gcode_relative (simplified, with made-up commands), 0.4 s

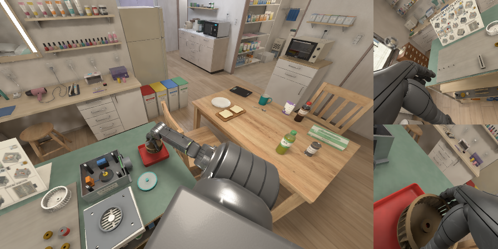R 536 -478 90, 0 0 -100, 94 -35 0, 81, tips 13 -17 100, 18 93 102, 3 93 103, -11 90 102, -24 87 86. L 384 415 420, 0 0 -100, -100 0 0, 81, tips 13 10 103, 18 -89 104, 3 -90 105, -11 -90 102, -24 -88 86. Base. Head -62 42. Camera 92 -74 757, 34 -66 -67, -89 -46 0

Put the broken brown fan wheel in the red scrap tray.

T1 G91 G1 X-0.8 Y-0.8 Z0.2
T2 G91 G1 X-0.3 Y0.0 Z0.1
